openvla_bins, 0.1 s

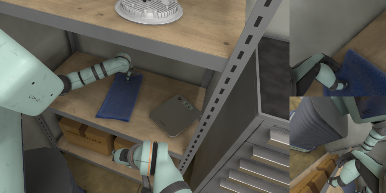R -54 206 616, 12 41 90, -95 -20 22, 41, tips 12 13 104, 18 66 105, 3 66 106. L -88 -108 1083, -6 67 74, -17 73 -66, 37, tips 12 -14 104, 18 -64 105, 4 -63 105. Camera 752, 6 -67 -74

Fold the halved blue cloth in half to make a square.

128 128 128 128 128 128 128 128 128 128 128 128 128 128 128 128 128 129 128 128 128 128 92 128 127 128 128 129 128 128 129 128
